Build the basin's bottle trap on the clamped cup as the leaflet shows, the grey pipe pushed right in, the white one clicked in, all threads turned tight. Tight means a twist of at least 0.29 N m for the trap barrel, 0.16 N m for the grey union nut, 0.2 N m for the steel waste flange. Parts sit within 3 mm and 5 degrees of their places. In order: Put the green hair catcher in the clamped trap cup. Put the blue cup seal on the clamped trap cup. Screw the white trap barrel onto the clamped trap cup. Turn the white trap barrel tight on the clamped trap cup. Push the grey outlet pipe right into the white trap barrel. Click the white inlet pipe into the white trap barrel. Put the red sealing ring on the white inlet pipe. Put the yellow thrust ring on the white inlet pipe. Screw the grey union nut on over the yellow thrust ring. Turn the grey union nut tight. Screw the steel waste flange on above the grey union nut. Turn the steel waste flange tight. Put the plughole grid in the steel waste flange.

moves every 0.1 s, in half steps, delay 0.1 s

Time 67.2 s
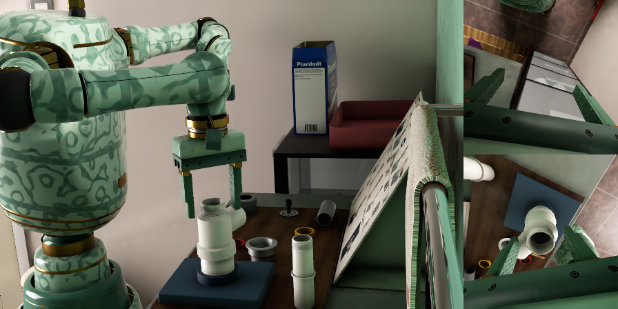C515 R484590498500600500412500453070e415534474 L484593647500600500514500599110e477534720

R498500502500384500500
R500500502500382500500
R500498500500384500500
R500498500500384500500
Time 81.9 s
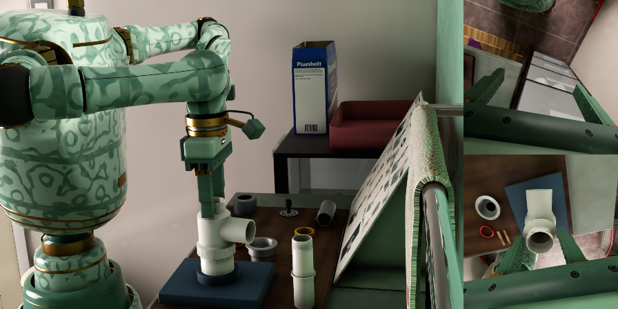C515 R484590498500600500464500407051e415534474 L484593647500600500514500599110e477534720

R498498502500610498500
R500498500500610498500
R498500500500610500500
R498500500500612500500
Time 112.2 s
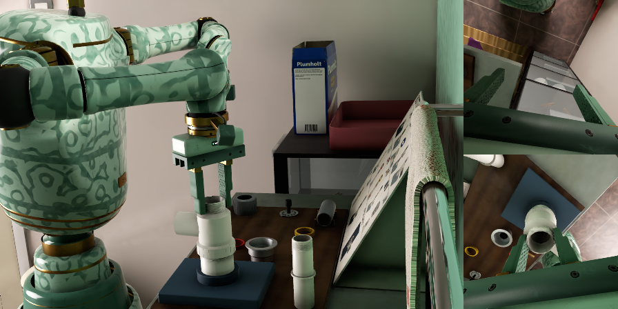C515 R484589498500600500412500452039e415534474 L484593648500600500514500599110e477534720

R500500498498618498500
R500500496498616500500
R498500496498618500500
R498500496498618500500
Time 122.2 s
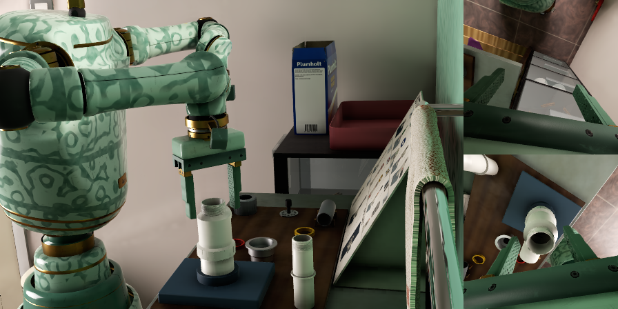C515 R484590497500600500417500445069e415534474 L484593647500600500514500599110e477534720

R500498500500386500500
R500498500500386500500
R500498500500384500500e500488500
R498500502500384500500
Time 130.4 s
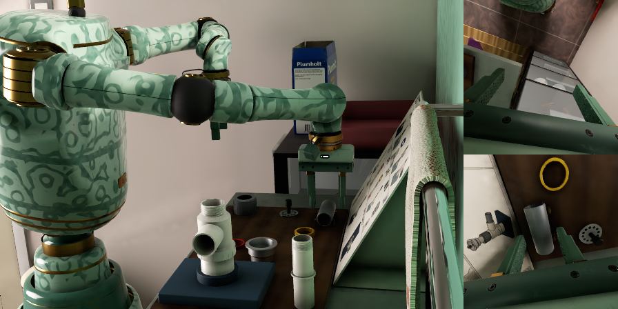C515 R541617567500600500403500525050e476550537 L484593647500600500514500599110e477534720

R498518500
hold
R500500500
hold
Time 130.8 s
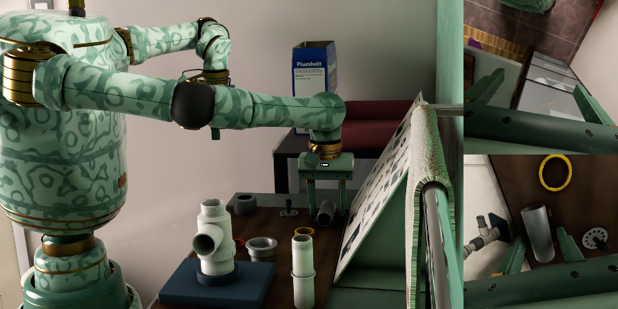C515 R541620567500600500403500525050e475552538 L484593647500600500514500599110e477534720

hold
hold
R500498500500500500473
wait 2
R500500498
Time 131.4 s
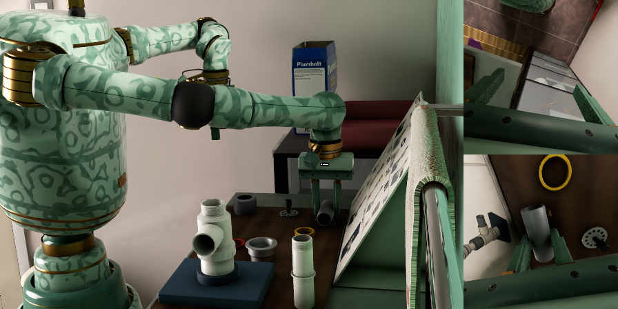C515 R541620567500600500403500525031e475552539 L484593648500600500514500599110e477534720

R500496498
R500490498
R497472494500494500490
R491450487500484500500
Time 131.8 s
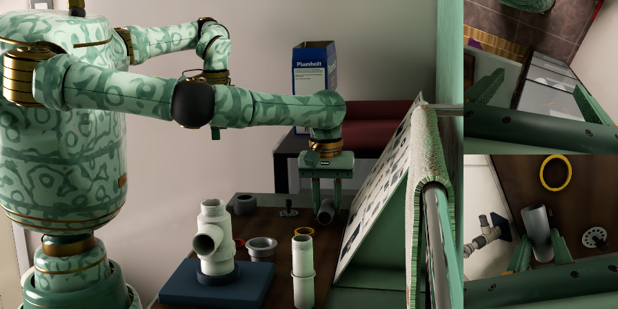C515 R541619567500600500403500525030e475552538 L484593647500600500514500599110e477534720

R479432472500466500500
R470422455500448500500
R460424441500438502500
R456428434500434502500
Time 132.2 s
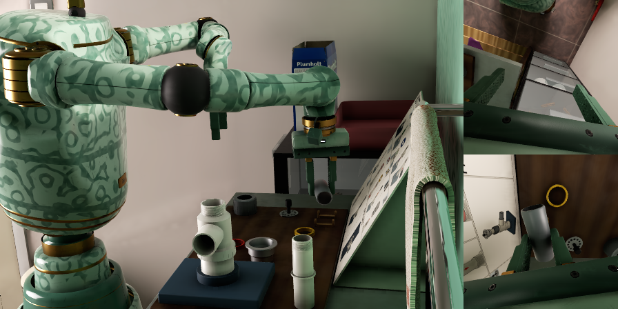C515 R536605560501600500400501496030e474544526 L484593647500600500514500599110e477534720

R451432426500430502500
R449438424500430502500
R448438420500428502500
R446442419500428500500
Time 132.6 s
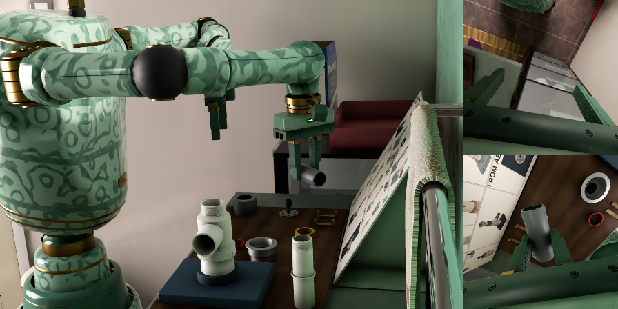C515 R526591544501600500415500448030e466533508 L484593647500600500514500599110e477534720

R446446421500430500500
R446450419500430502500
R446452417500430502500
R446454415498430500500
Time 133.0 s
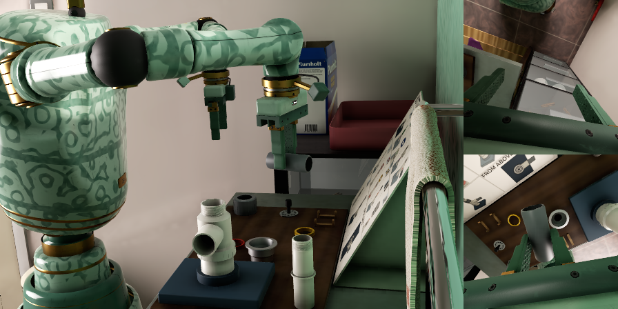C515 R515580527501600500452501412030e452525494 L484593647500600500514500599110e477534720

R442458413498430500500
R442462413500430502500
R442468411500430502500
R441474409498428502500
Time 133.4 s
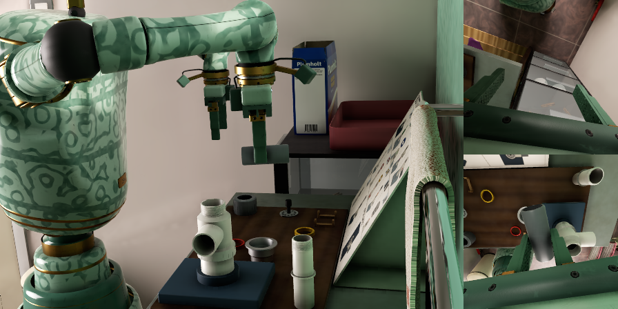C515 R503571509501600500501500400030e437520484 L484593647500600500514500599110e477534720

R441484409498430502500
R441492407498430500500
R441506409500430500500
R442522411500430502500
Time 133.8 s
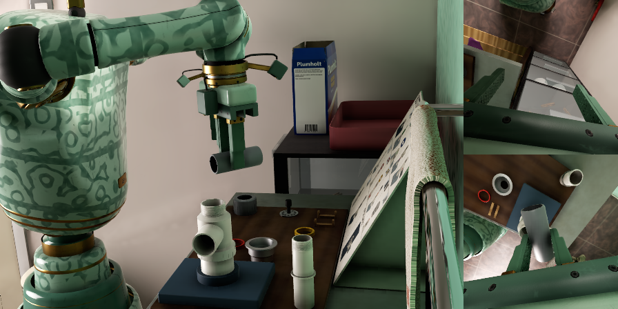C515 R491569490501600500550500413030e421521477 L484593647500600500514500599110e477534720

R446540417498428502500
R453558428498430500500
R462574441498434500500
R470584457500442500500
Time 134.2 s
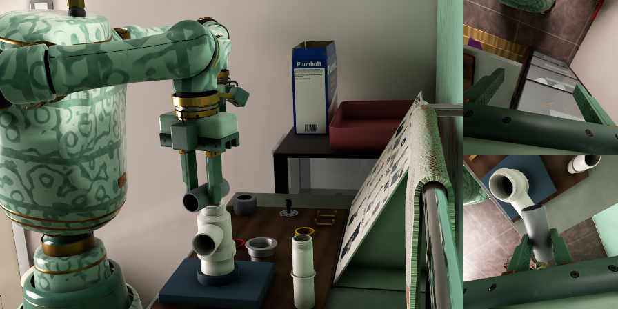C515 R480579473500600500587500450030e409527473 L484593647500600500514500599110e477534720

R479582472500456500500
R486576483500474500500
R493560491498488500500
R496540496
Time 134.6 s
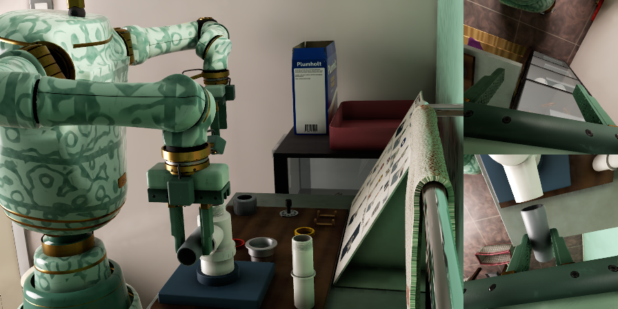C515 R477596467500600500597500476030e405533472 L484593647500600500514500599110e477534720

R498520500
R498508500
hold
hold
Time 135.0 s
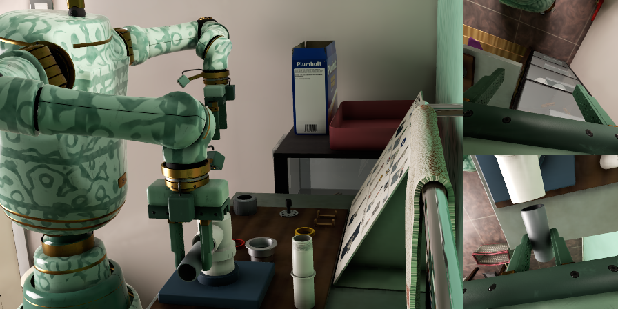C515 R476600467500600500597500476030e405534472 L484593647500600500514500599110e477534720

hold
hold
hold
R502498500
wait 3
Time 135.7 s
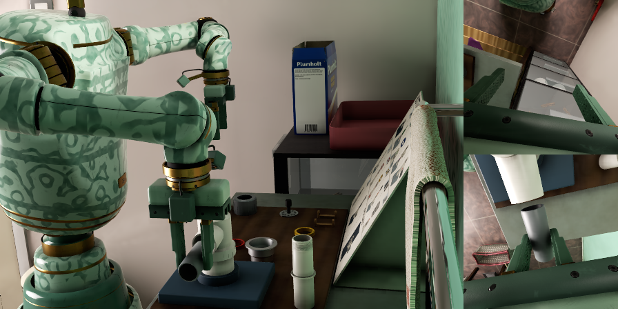C515 R477600467500600500597500476030e405534472 L484593647500600500514500599110e477534720

R498498502
R498496502
R499496506
R499496510502498498500
R499496514
R502496520
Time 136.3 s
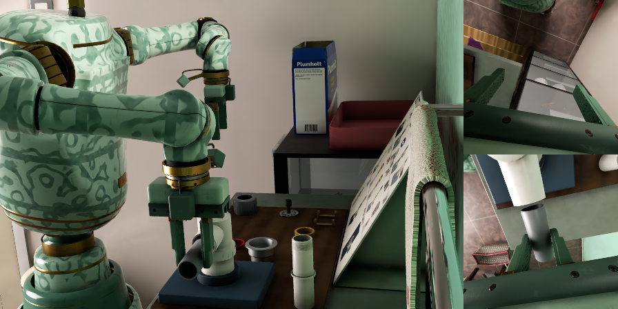C515 R477600468500600500597500477030e405534472 L484593647500600500514500599110e477534720

R504498526
R507500530
R507498533
R507498531
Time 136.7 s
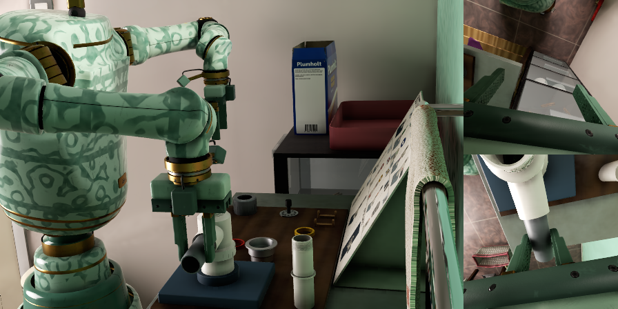C515 R478600473501600500597499477030e405534472 L484593647500600500514500599110e477534720

R504498526
R504498520
R501498512
R501498506
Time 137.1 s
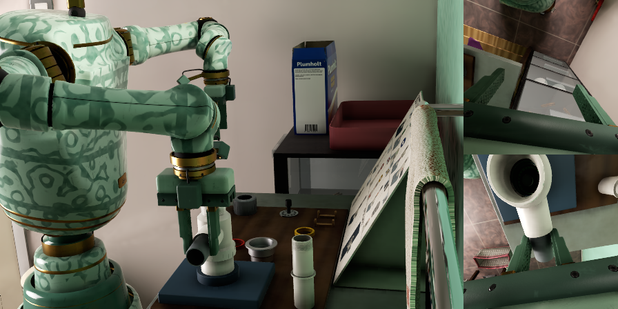C515 R479599479501600500597499477030e407533472 L484593647500600500514500599110e477534720

hold
hold
R498498502
R498498500500500500513
hold
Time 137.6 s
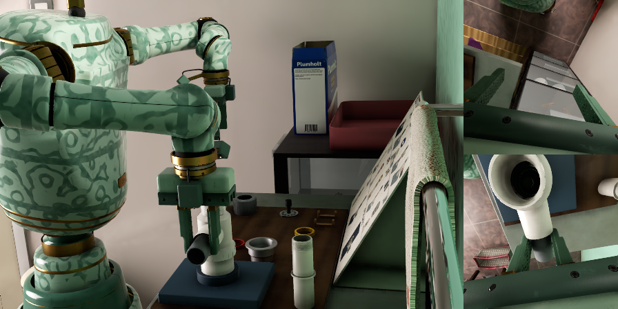C515 R479599479501600500597499477030e407533472 L484593647500600500514500599110e477534720

hold
hold
R500498500
R500488500
R502472500
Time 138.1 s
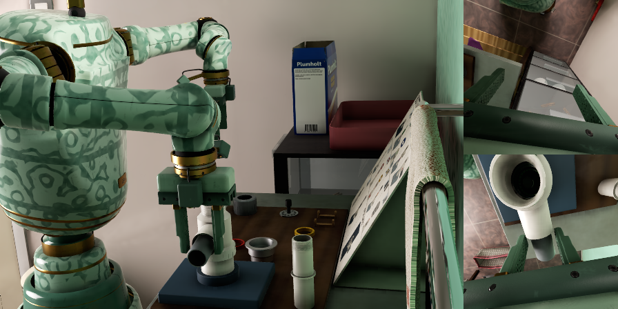C515 R479598479501600500597499477043e407533472 L484593647500600500514500599110e477534720

R514450501
R532432499
R560440498
R588454500500500502508e588460522
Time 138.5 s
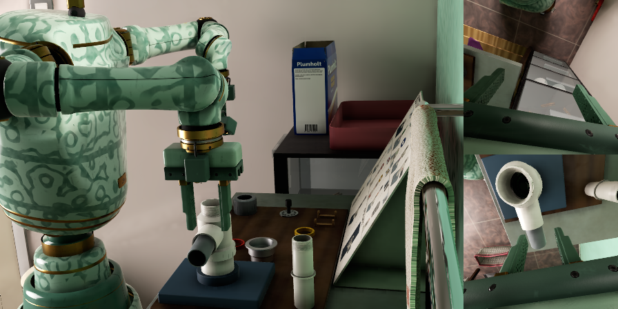C515 R484588479501600500597499477043e410531473 L484593647500600500514500599110e477534720

R604478500e606464534
R608496498e609476544
R604514496500500498500e607498548
R590524498
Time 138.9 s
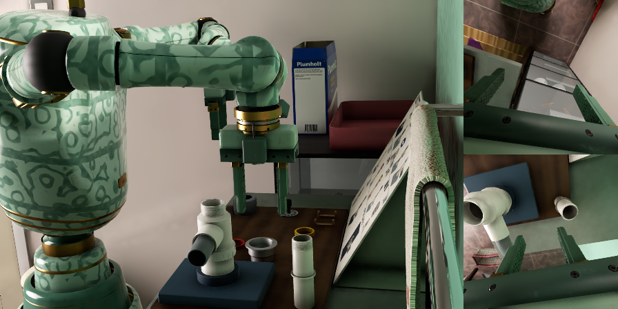C515 R506584478499600500597501477051e431524480 L484593647500600500514500599110e477534720

R562528498
R534522499
R514512499
hold
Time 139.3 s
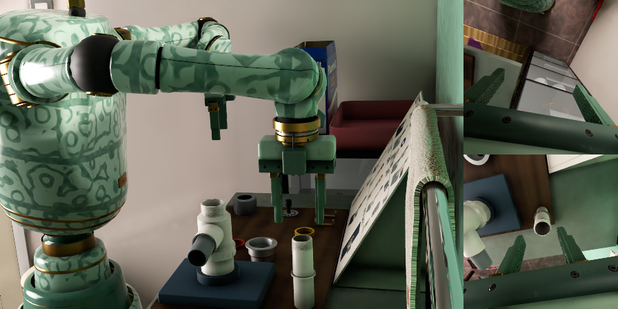C515 R518589478500600500597500477051e446526488 L484593647500600500514500599110e477534720

hold
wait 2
R500506500
R500516500
R500532500
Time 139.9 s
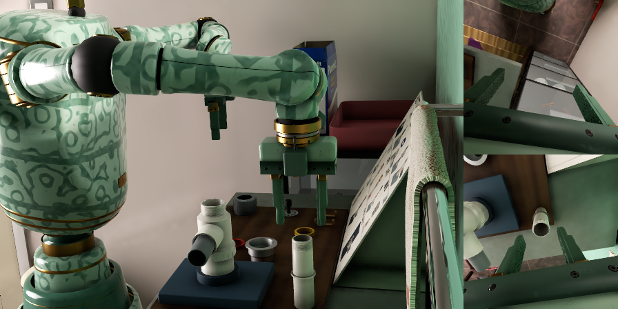C515 R518590478501600500597500477051e446528488 L484593647500600500514500599110e477534720

R498544498
R498556498
R498560500
R500554500
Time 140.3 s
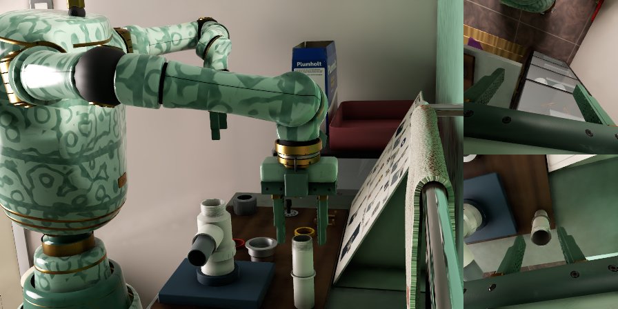C515 R518599478500600500597500477051e447532488 L484593647500600500514500599110e477534720

R500544500
R498528500
R498514500
hold
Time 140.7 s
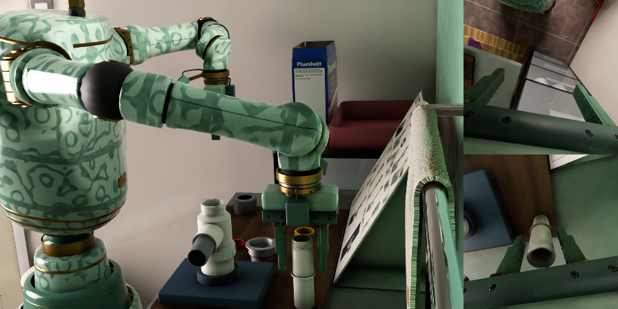C515 R518609478500600500597500477051e448537489 L484593647500600500514500599110e477534720

R500500502
hold
hold
R498498500498500500471
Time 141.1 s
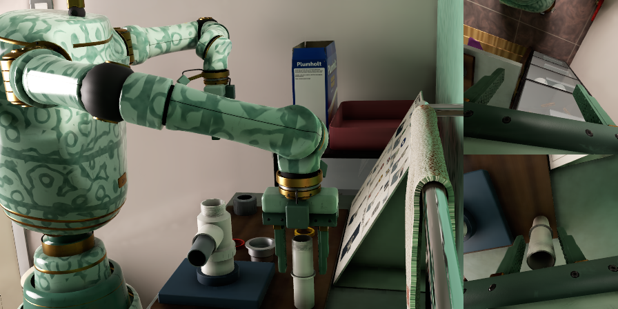C515 R518609478501600500597500477051e448537489 L484593647500600500514500599110e477534720

hold
hold
hold
hold
R500492500
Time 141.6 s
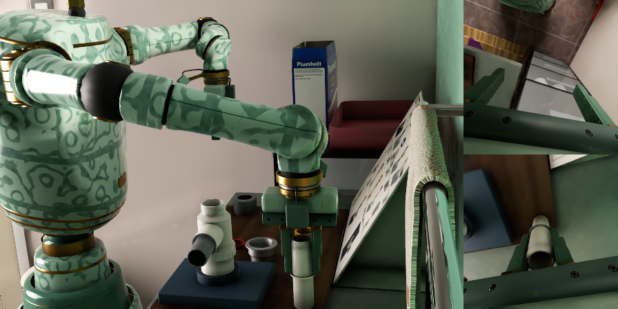C515 R518609478500600499597499477031e448537489 L484593647500600500514500599110e477534720

R500480500
R500454500
R498430502
R490408505
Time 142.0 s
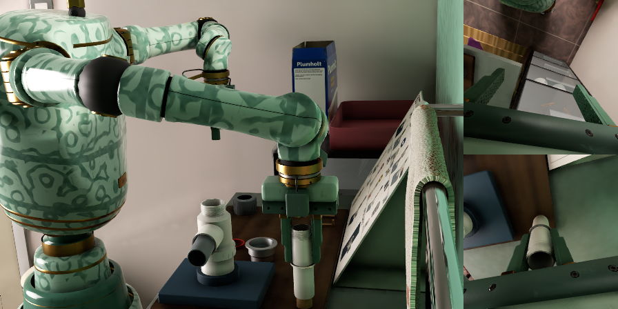C515 R518603478501600499597499477031e448534489 L484593647500600500514500599110e477534720

R481398510
R466400519
R450408529
R435418538
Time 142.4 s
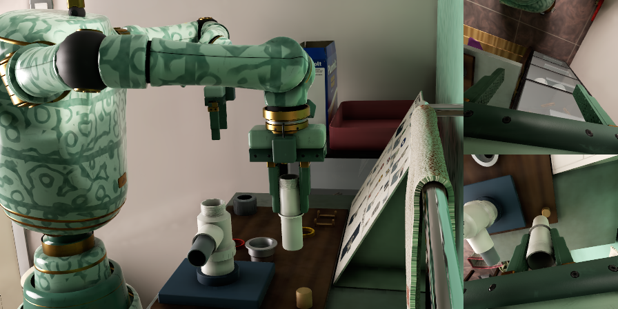C515 R513582481501600499597499477031e442524485 L484593647500600500514500599110e477534720

R426428543502500502500
R416438548
R412450548
R418474546
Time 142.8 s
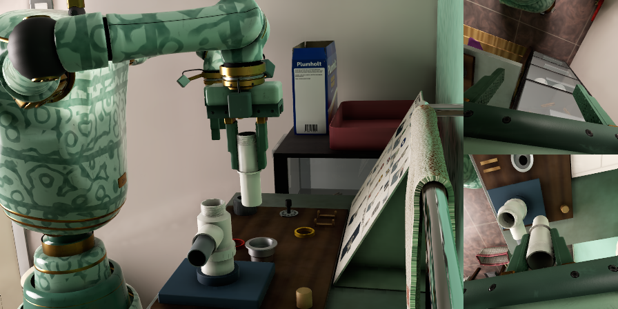C515 R497568490501600499597499477031e427518479 L484593647500600500514500599110e477534720

R429496541
R452510527
R473516515
hold
